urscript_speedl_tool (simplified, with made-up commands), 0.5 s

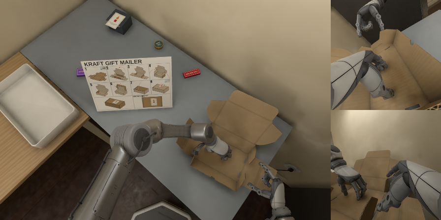R 387 921 38, -46 66 60, 45 -41 79, 60, tips 10 -1 134, 16 104 136, 7 47 80, -11 44 72. L 236 1009 146, 1 100 0, -91 0 41, 69, tips 12 -8 134, 25 -93 135, 7 -93 135, -11 -94 131. Base. Camera 1026, -1 93 35, 100 2 0

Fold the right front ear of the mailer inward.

right: speedl(in_tool([0.046, -0.019, -0.021, 0.14, 0.86, 0.28]), a=5)
right: rq_move(75)
right: set_thumb([-0.002, -0.011, -0.002])
right: set_index([0.000, 0.011, -0.002])
right: set_middle([0.000, 0.000, 0.000])
right: set_ring([0.000, 0.000, 0.000])
left: speedl(in_tool([0.000, -0.001, 0.000, 0.00, 0.00, 0.00]), a=5)
left: rq_move(87)
left: set_thumb([0.000, 0.000, 0.000])
left: set_index([0.000, 0.000, 0.000])
left: set_middle([0.000, 0.000, 0.000])
left: set_ring([0.000, 0.000, 0.000])
set_base([0.000, 0.000, 0.000])
